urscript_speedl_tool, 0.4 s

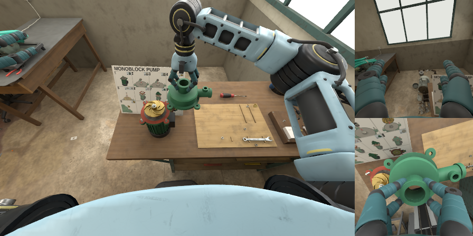R 25 333 369, 1 100 -1, 98 -1 -21, 28, tips 19 -20 130, 19 24 131, -19 24 131, -19 -21 130. L -456 147 319, -12 7 99, 98 14 11, 112, tips 19 66 131, 19 -66 131, -19 -66 131, -19 66 131. Base. Camera 674, 0 85 53, 100 0 0

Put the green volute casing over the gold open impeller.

speedl(in_tool([-0.068, -0.179, 0.011, 0.00, -0.01, 0.02]), a=5) # right
rq_move(224) # right
set_thumb([0.000, 0.000, 0.000]) # right
set_index([0.000, 0.000, 0.000]) # right
set_middle([0.000, 0.000, 0.000]) # right
set_ring([0.000, 0.000, 0.000]) # right
speedl(in_tool([0.000, -0.001, 0.000, 0.00, 0.00, 0.00]), a=5) # left
rq_move(0) # left
set_thumb([0.000, 0.000, 0.000]) # left
set_index([0.000, 0.000, 0.000]) # left
set_middle([0.000, 0.000, 0.000]) # left
set_ring([0.000, 0.000, 0.000]) # left
set_base([0.000, 0.000, 0.000])
